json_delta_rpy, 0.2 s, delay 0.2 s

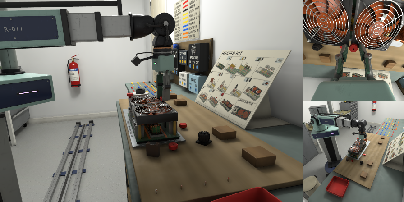R 450 442 126, 0 0 -100, -85 53 0, 34. Base. Camera 829 -141 276, -58 78 -24, 81 59 -3

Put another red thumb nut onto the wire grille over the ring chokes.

{"arm": {"position": {"x": 3.0, "y": 0.5, "z": 9.7}, "rotation": {"roll": 0.4, "pitch": -1.2, "yaw": 16.3}}}
